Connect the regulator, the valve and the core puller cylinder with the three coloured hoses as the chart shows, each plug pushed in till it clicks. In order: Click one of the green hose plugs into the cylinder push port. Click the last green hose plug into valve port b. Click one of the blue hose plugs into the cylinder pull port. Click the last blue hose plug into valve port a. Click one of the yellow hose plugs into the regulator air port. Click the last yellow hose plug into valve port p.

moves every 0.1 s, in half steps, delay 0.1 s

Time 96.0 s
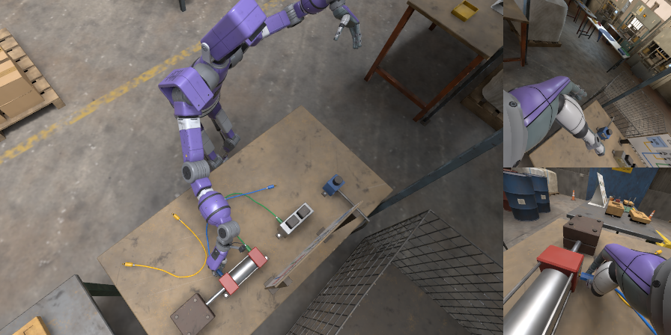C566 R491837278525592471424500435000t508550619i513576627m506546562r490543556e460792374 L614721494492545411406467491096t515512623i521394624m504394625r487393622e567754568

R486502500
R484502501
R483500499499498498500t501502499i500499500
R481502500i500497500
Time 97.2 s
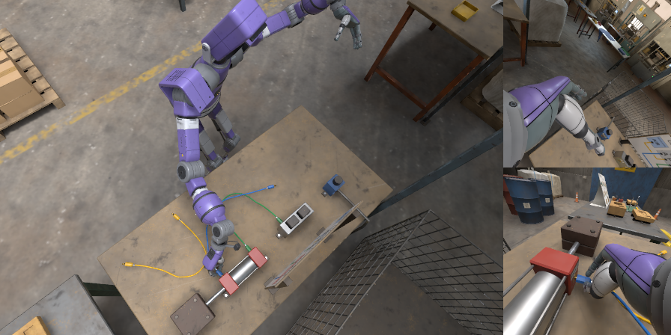C566 R487837278528591469425500434002t513539623i514567626m506543568r490541561e453795376 L614722494492545411406467491096t515512623i521394624m504394625r487393622e567754568

Ri501492499
R494504499i501493500
Ri501497500
Rt502521493i503482493m500500499r500500499
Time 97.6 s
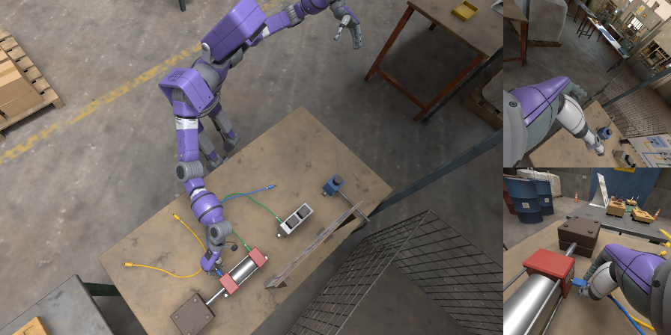C566 R485837278528591469425500434006t515530625i516558626m506544574r490540566e453795376 L614722494492545411406467491096t515512623i521394624m504394625r487393622e567754568

Rt504539482i507467480m500500497r500500497
Rt507550470i510458468
Ri510459470m500500497r500500497
Rm500500497r500500497
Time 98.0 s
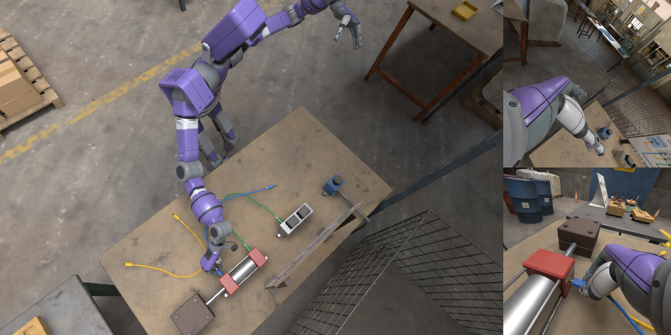C566 R485837278528591469425500434002t515533624i516556625m506544571r490540563e453795376 L614722494492545411406467491096t515512623i521394624m504394625r487393622e567754568

R500504500i510459471m500500497
R504504500i510457470m500500497r500500497
R511504498
R518504498t507545472i510456469m500500497r500501497
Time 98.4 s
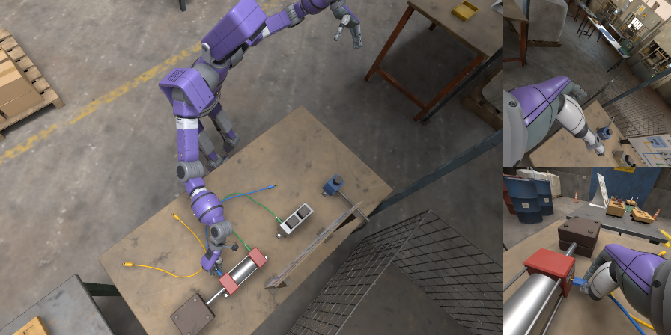C566 R486837278527591469425500434001t515535623i516558625m506544568r490541559e454795376 L614721494492545411406467491096t515512623i521394624m504394625r487393622e567754568

R522504498500500500500
R526504496t508543474i511453467m500500497r500501498
R526504493t509540476i512451466m500500497r500501499
R528504492t509538477i512449465r500501499
